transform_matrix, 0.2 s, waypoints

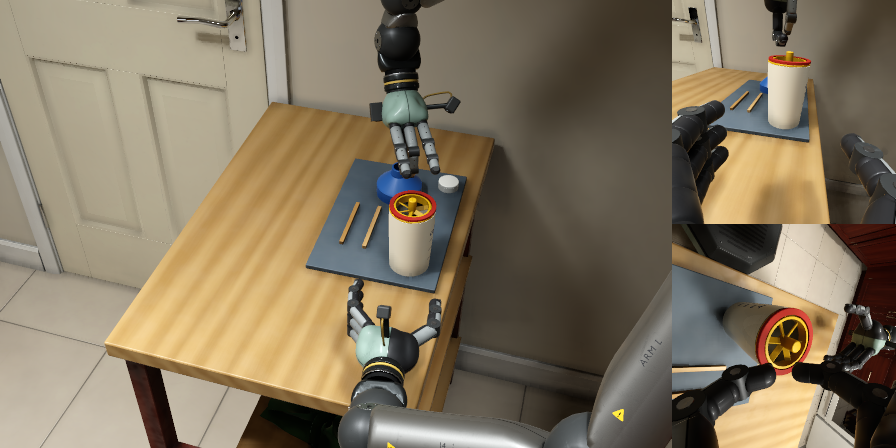R 503 -170 182, -27 55 -79, -33 72 61, 12, tips 0 -16 129, 23 102 129, 0 14 131, -23 100 131. L 467 53 106, 14 -99 -9, -99 -14 1, 103, tips 0 61 144, 23 -59 147, 0 -59 147, -23 -59 147. Base. Camera 280 896 1019, 24 -72 -66, -95 -31 -1
right matrix: -0.904 -0.333 -0.269 0.503 -0.428 0.719 0.548 -0.170 0.011 0.610 -0.792 0.182; gripper: 0.012; thumb: 0.000 -0.016 0.129; index: 0.023 0.102 0.129; middle: 0.000 0.014 0.131; ring: -0.023 0.100 0.131
left matrix: 0.020 -0.990 0.140 0.467 -0.088 -0.142 -0.986 0.053 0.996 0.007 -0.090 0.106; gripper: 0.103; thumb: 0.000 0.061 0.144; index: 0.023 -0.059 0.147; middle: 0.000 -0.059 0.147; ring: -0.023 -0.059 0.147
base: 0.000 0.000 0.000

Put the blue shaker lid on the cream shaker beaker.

right matrix: -0.900 -0.338 -0.274 0.503 -0.435 0.716 0.546 -0.170 0.012 0.610 -0.792 0.185; thumb: 0.000 -0.015 0.129; ring: -0.023 0.103 0.129
left matrix: 0.020 -0.990 0.141 0.467 -0.088 -0.142 -0.986 0.053 0.996 0.007 -0.090 0.106; gripper: 0.102; thumb: 0.000 0.062 0.145
